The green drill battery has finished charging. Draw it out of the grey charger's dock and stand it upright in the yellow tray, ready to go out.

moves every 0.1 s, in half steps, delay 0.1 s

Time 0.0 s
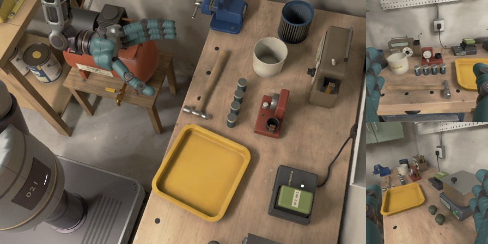C565 R469737248569507572571513431202t500381732i537616735m500616735r463616735e356633195 L460750428596507472471511405202t500620732i537383734m500383734r463383734e382639491

R497496500 L497496500
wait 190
Li500497499r500497499
Li500483493r500483493
Li500472487r500472487
Li500463478r500463478
hold
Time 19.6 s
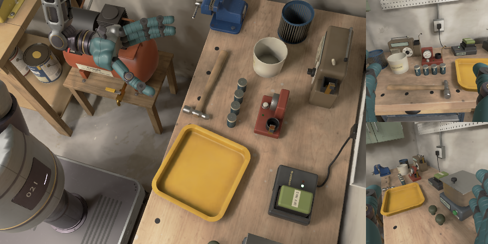C565 R469737248569507572571513431202t500381732i537616735m500616735r463616735e356633195 L460750428596507472471511405202t500620732i537356722m500383734r463356722e382639491

Li500480485r500480485
hold
hold
L500498497t500499500m500501500
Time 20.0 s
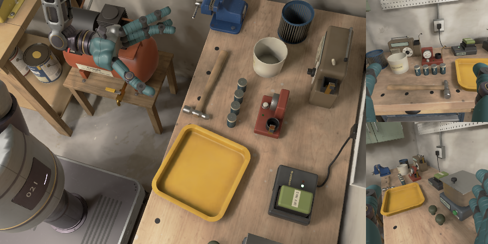C565 R469737248569507572571513431202t500381732i537616735m500616735r463616735e356633195 L460750428596507472471511405202t500620732i537336707m500383734r463336707e382639491

L514496489501500502500t500494500m500506500
L532494479501500504500t500488500m500512500
L555492463501500507500t500489500m500512500
L571492450500500510500t500490500m500511500
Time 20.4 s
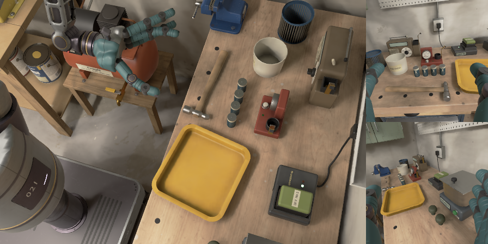C565 R469737248569507572571513430202t500381732i537616735m500616735r463616735e356633196 L466750424595509472471511405186t500609732i537337707m500395735r463337707e387637488

L582490439503500513500t500493500m500511500
L584490432503498516500t500494500m500511500
L582488426504498517500t500494500m500511500
L579488423504498517500t500493499m500511500
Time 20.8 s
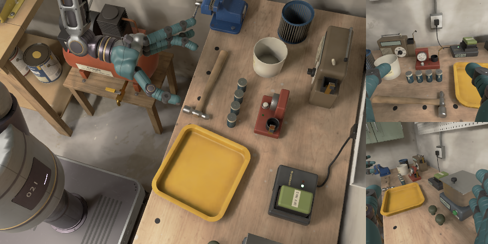C565 R470737248569507572571513430202t500381732i537616735m500616735r463616735e356633196 L486749409594520472470509405162t500600733i537337707m500410735r463337707e398631478

L577488420504500517500t500492499m500511500
L573488415502500519500t500492499m500511500
L567488412502500519500t500492500m500512500
L565488409505500519500t500491500m500512500
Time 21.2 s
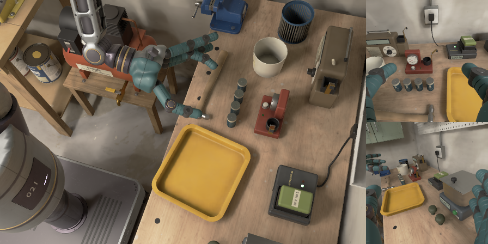C565 R470737248569507572571513430202t500381732i537616735m500616735r463616735e356633196 L500748394592529473470507405142t500592732i537337707m500422735r463337707e408622465

L560488405505500519500t500491500m500510500
L557488402504500520500t500490500m500505500
L552486399504500520500t500490500m500503500
L546486395502500519500t500490500
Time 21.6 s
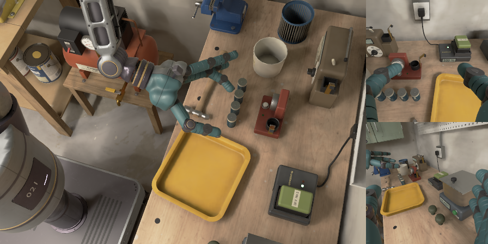C565 R469737248569507572571513430202t500381732i537616735m500616735r463616735e356633196 L513748375587541474469505405123t500581732i537337708m500431735r463337708e416615450

L541488395504500517500t500490500
L541492395504500517500t500501500m500505500
L542494393504500517500t500496500i500503503m500514499r500503503
L544498395502500519500t500499500i500499499m500500499r500499499
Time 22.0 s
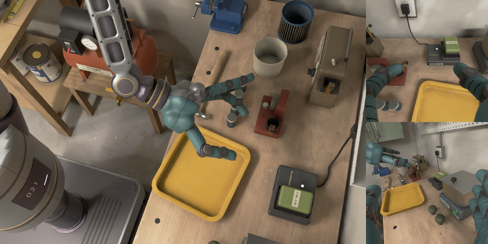C565 R469737248569507572571513430202t500381732i537616735m500616735r463616735e356633196 L522747353582551475469503405111t500576732i537337708m500436734r463337708e423611434

L546504398504502517500t500496500m500496500
L551510404503502516500t500496500
L555520409501500514500
L560528415500500513500
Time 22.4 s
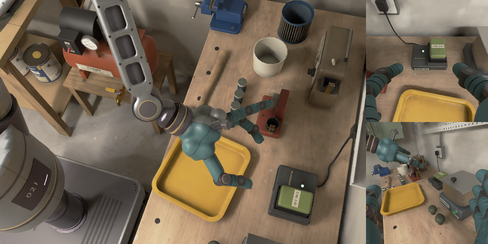C565 R469737248569507572571513430202t500381732i537616735m500616735r463616735e356633196 L533751333576561476469501405110t500572732i537336707m500433734r463336707e431612418

L560540431502500509500
L558546448502500506500
L546546471
L533534486
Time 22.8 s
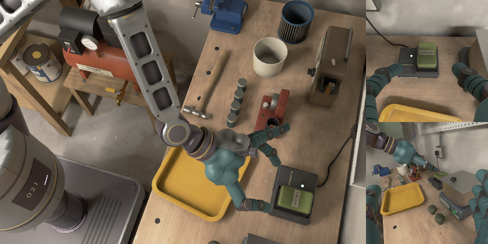C565 R470737248569507572571513430202t500381732i537616735m500616735r463616735e356632196 L545760321572565477469500405110t500571732i537336707m500433734r463336707e440620405

L516518500
hold
L499498506
hold
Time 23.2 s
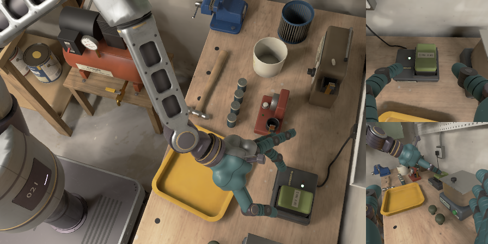C565 R469737248569507572571513430202t500381732i537616735m500616735r463616735e356633196 L547763320573565477469500405110t500571732i537336707m500433734r463336707e442623404

L501502502t500497500m500503500
L511512501499502498500t500495500m500505500
L524526498
L537542495t500495500m500505500
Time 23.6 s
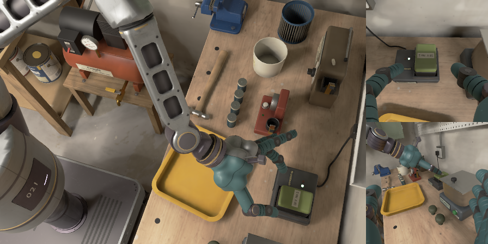C565 R469737248569507572571513431202t500381732i537616735m500616735r463616735e356633196 L550766320573564476469500405103t500567732i537336707m500437734r463336707e444627404

L544550490t500495500m500505500
L545552489499502498500t500495500m500505500
L542550489t500495500m500505500
L533540493t500495500m500505500
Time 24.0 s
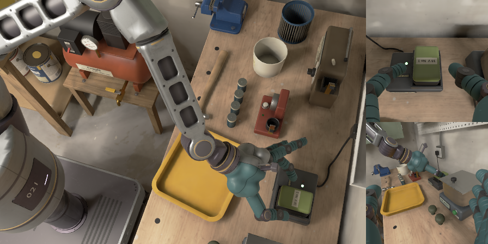C565 R470737248569507572571513430202t500381732i537616735m500616735r463616735e356632196 L559777317572564475468500405092t500562732i537336707m500442735r463336707e450638401

L523526494t500495500m500505500
L512512498t500495500m500505500
Lt500495500m500505500
Lt500495500m500505500
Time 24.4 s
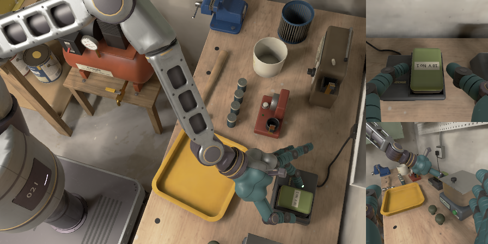C565 R469737248569507572571513430202t500381732i537616735m500616735r463616735e356632196 L562781316573564475468500405081t500557732i537336707m500448735r463336707e452643399

Lt500495500m500505500
Lt500495500m500505500
Lt500495500m500505500
Lt500494500m500505500
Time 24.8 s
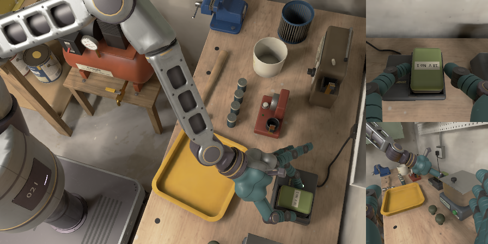C565 R469737248569507572571513431202t500381732i537616735m500616735r463616735e356633196 L562781316573564475468500405070t500552732i537336707m500453735r463336707e452643399

Lt500494500m500505500
L497494503t500494500m500500499
L497492505t500498499m500503499
Lt500492498i500504503m500514497r500504503
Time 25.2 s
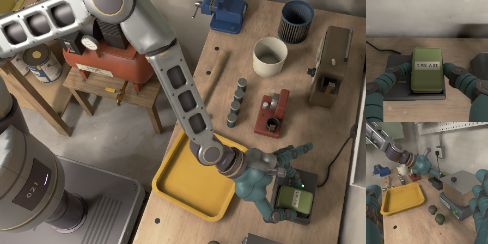C565 R469737248569507572571513431202t500381732i537616735m500616735r463616735e356633195 L562781316573564475468500405064t500547732i537336707m500455734r463336707e452643399

Lt500485496i500508507m500525494r500508507
Lt500481495i500510508m500529492r500510508
Li500510508m500527492r500510508
L498490501t500480495i500510508m500528492r500510508
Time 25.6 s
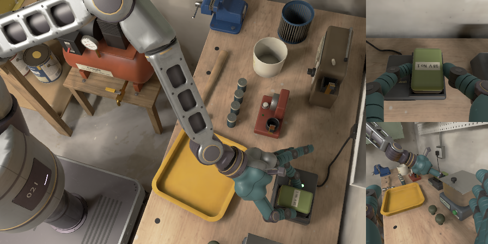C565 R469737248569507572571513431202t500381732i537616735m500616735r463616735e356633196 L562781317573564475468500405060t500546732i537346715m500458734r463346715e452643400

L498478501i500510507r500510507
L497458503i500511507r500511507
L494434502i500511507r500511507
L479420506i500511506r500511506
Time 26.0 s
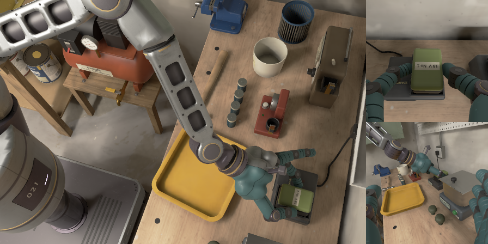C565 R470737248569507572571513431202t500381732i537616735m500616735r463616735e356633196 L562774317573564475468500405060t500546732i537359724m500458734r463359724e450637400

L450422512500496500500i500511506r500511506
L420440522501492502500e469440515
L396468525501490502500i500508504r500508504e475458517
L389490528500490500500e481472515
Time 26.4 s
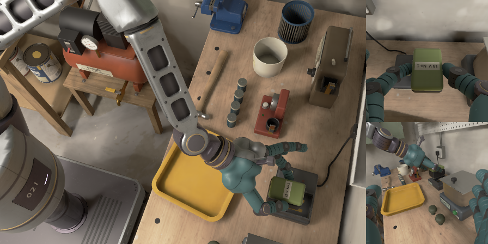C565 R469737248569507572571513431202t500381732i537616735m500616735r463616735e356633195 L548762320574564478472500404060t500546732i537370730m500458734r463370730e443624404

R500498503 L386500528500490500500e486480509
L387500530501488502500i500504501r500504501
L386498528501488502500
L386500528501488502500
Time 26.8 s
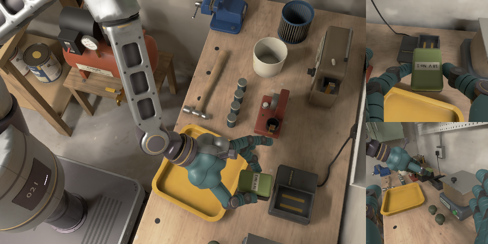C565 R470737248569507572571513431202t500381732i537616735m500616735r463616735e356633195 L525763326575564484479500402060t500546732i537376732m500458734r463376732e439619406

L386506528501488502500
L389518528501488502500
L395538526501488502500
L408554523501490502500e536556478
